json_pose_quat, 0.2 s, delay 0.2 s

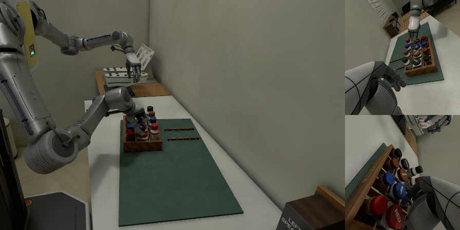R 535 -122 97, 39 -19 -90, 42 91 -1, 34, tips 13 16 134, 16 85 135, 7 47 79, -11 44 70. L 573 309 211, 0 0 -100, -34 94 0, 60, tips 12 -13 134, 26 -89 136, 7 -89 135, -11 -44 71. Base. Camera 310 -1050 636, 33 84 -43, 94 -34 7
{"right": {"position": [0.535, -0.122, 0.097], "rotation": [0.216, 0.208, 0.952, -0.052], "gripper": 0.034, "thumb": [0.013, 0.016, 0.134], "index": [0.016, 0.085, 0.135], "middle": [0.007, 0.047, 0.079], "ring": [-0.011, 0.044, 0.070]}, "left": {"position": [0.573, 0.309, 0.211], "rotation": [0.001, 0.172, -0.985, 0.000], "gripper": 0.060, "thumb": [0.012, -0.013, 0.134], "index": [0.026, -0.089, 0.136], "middle": [0.007, -0.089, 0.135], "ring": [-0.011, -0.044, 0.071]}, "base": [0.000, 0.000, 0.000]}

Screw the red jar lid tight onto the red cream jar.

{"right": {"position": [0.534, -0.126, 0.097], "rotation": [0.213, -0.165, 0.962, 0.037], "ring": [-0.011, 0.043, 0.071]}, "left": {"position": [0.573, 0.310, 0.211], "thumb": [0.013, -0.013, 0.134], "index": [0.026, -0.089, 0.135], "ring": [-0.011, -0.044, 0.072]}}
